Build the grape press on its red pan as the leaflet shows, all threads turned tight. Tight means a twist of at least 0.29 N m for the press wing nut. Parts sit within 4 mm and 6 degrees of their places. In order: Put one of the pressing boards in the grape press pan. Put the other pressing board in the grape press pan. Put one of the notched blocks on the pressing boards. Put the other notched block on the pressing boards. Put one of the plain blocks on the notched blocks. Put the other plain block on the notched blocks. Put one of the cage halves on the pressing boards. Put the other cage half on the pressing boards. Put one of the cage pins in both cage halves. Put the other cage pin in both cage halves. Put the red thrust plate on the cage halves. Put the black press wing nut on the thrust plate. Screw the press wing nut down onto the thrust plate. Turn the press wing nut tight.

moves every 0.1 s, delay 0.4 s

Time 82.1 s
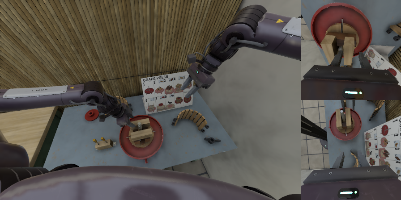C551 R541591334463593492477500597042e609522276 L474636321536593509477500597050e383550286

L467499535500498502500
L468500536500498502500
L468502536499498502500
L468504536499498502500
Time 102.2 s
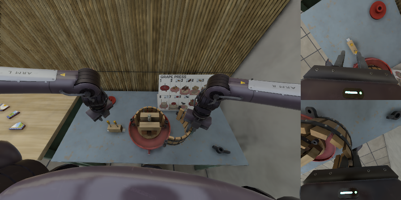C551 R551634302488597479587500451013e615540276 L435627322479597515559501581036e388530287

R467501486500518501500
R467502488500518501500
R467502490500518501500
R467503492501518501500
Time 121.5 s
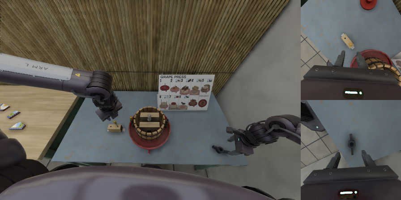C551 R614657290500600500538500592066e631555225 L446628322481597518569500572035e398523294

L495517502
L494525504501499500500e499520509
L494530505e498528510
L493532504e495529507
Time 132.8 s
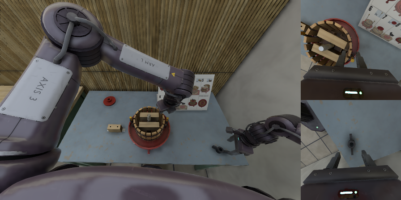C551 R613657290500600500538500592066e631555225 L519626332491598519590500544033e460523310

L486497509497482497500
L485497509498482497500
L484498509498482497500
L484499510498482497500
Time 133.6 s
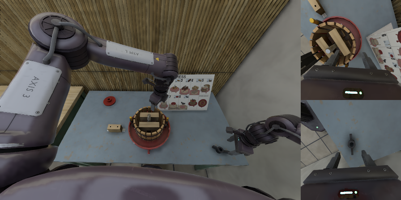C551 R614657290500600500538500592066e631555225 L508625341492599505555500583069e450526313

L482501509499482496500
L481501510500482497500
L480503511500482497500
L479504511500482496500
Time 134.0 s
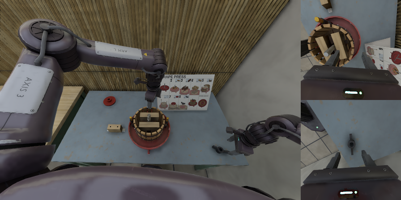C551 R614657289500600500538500592066e631555225 L501625345496600501530500595069e442529314

L478504510500482496500
L477504510500482496500
L476505511501482496500
L475506511501482496500
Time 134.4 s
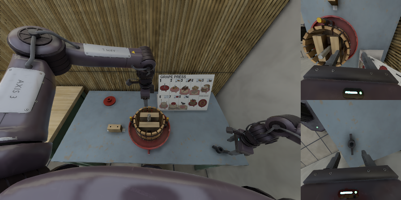C551 R614657289500600500538500592066e631555225 L493626351501600500503500600069e433532314

L475506511502482496500
L474507512502482496500
L473508512502482497500e481506493
L472508512502482497500e483506493
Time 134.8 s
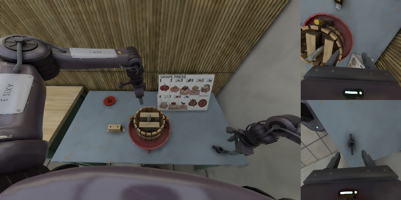C551 R614657289500600500538500592066e631555225 L482629356508600502472500596069e420537312

L471508511502482497500e482508492
L469510511502481497500e481509491
L468511512503482497500
L468511512503482497500
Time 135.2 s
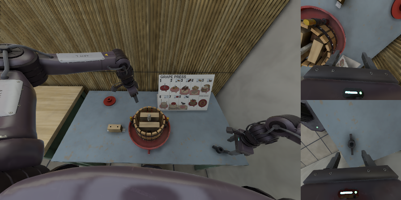C551 R614657289500600500538500592066e631555225 L472632361512599507449500586069e413539309

L467511512503482498500
L467511512504482498500
L466512512504482498500
L465513511504482498500
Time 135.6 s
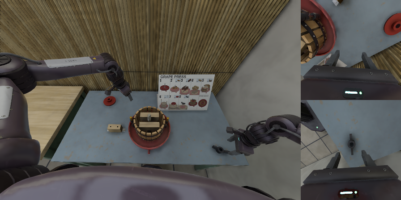C551 R614657289500600500538500592066e631555225 L459637367513598514427500569069e404542305

L465512512504482498500
L466512512504482499500
L466512512504482499500
L467512512504482499500
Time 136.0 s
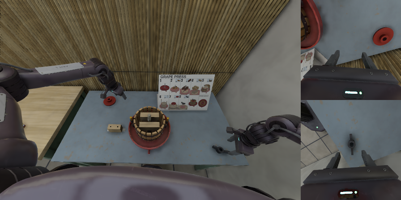C551 R614657289500600500538500592066e631555225 L444642373511597522411500546069e397547301

L467512511504482500500
L467511511504481500500
L469510510504482500500e502505502
L472509510504484500500
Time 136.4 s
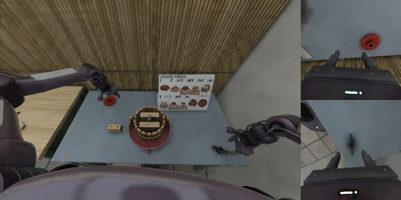C551 R614657289500600500538500592066e631555225 L429648378506595530402500519069e393551297

L477506509504486500500
L483505505502489501500
L488503503502492501500
L494501502
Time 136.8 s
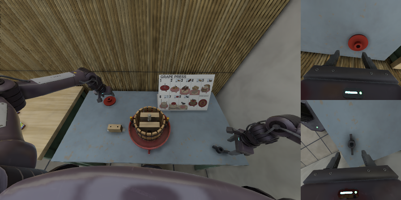C551 R614657289500600500538500592066e632555225 L414653384496593537401500489069e392555296

L498499500
L500499499500500500500
hold
L500500499
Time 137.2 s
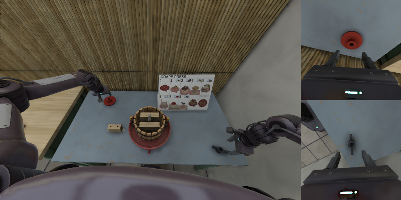C551 R614657289500600500538500592066e631555225 L409655386490592538403500477069e393556297

L500507501
L499515504
L498524506
L497528509500500499500
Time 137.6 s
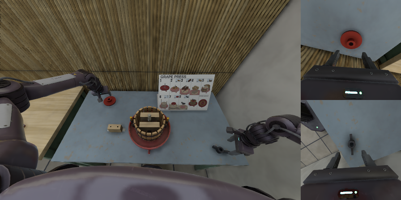C551 R614657289500600500538500592066e631555225 L408655386490592538403500477069e393556297

L497530509
L497528509
L497523507
L498518506
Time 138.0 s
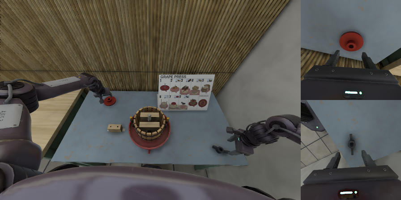C551 R614657289500600500538500592066e631555225 L408665390491592538403500477069e398562301

L498515505
L499512503
L499506501
hold
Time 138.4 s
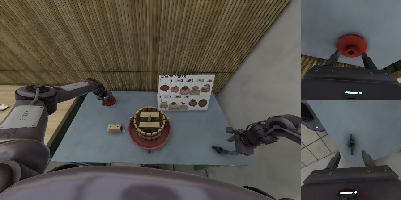C551 R614657289500600500538500592066e631555224 L407675393491592538403500477069e404568304

hold
L499499498500500500460
L500499498500500500460
L500499498500500500460
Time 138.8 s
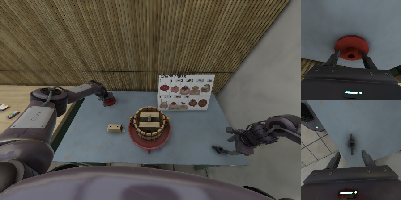C551 R614657289500600500538500592066e631555224 L406680395491592538403500477069e409573305

hold
L499499499500500500460
L500499499500500500460
L500499499500500500490
L500499499500500500490
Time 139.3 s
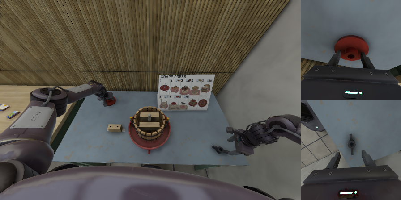C551 R614657289500600500538500592066e631555225 L406680395491592538403500477047e409573305

L500499499500500500490
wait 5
L502490497
L506481495501501500500
L514471491501503500500
L524465482501506500500
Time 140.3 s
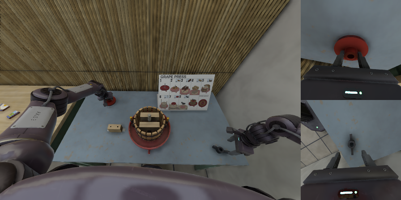C551 R614657289500600500538500592066e631555225 L406680395491592538403500476041e410573306

L532463477501508500500e478473489
L535464474500508500500
L536465474500509500500
L537465475500509499500
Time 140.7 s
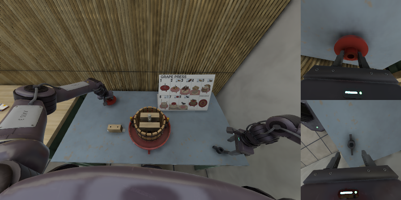C551 R614657289500600500538500592066e632555224 L411672391492592538402500480041e404568303

L537465475500509499500
L536464474501510500500
L536464473501510500500
L537465472500510500500e499485498
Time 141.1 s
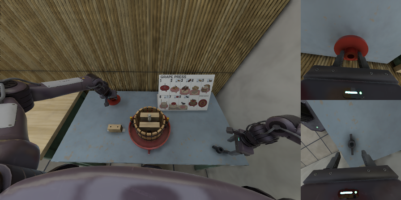C551 R614657289500600500538500592066e631555224 L426658381497592539400500493041e395558298

L537465472500510500500
L536466472500510499500
L536466472500510499500
L536468471500511500500
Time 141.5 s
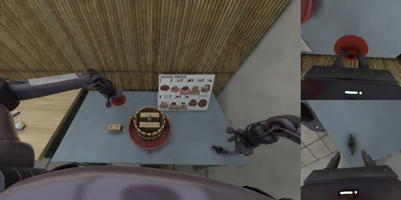C551 R614657289500600500538500592066e632555224 L442644369503592539400500507041e390552294

L538469470501511500500
L539471469501511500500e513485510
L540475467500511500500
L540479466500511499500
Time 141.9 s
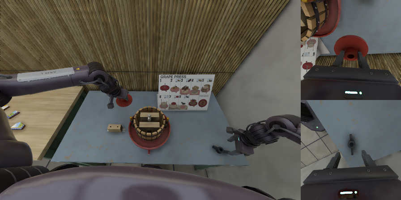C551 R614657289500600500538500592066e631555224 L458630357509592538403500522041e390546293

L541485466500510499500
L541491465500510500500
L538497467500509500500
L534501471500507499500e529494516
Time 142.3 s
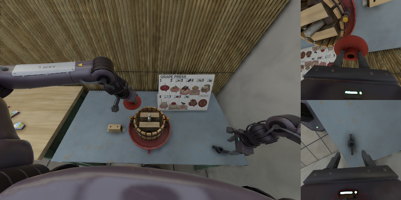C551 R614657289500600500538500592066e631555225 L475619344515592536408500538041e394541297

L525502478500505499500
L516500485500504500500
L507499492
hold
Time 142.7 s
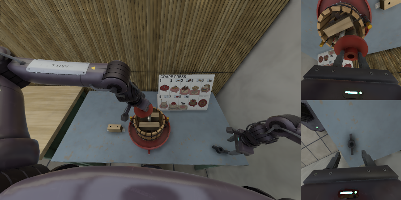C551 R614657289500600500538500592066e631555225 L492617330520592533414500551041e405538305

L498497499501500499500
hold
hold
hold
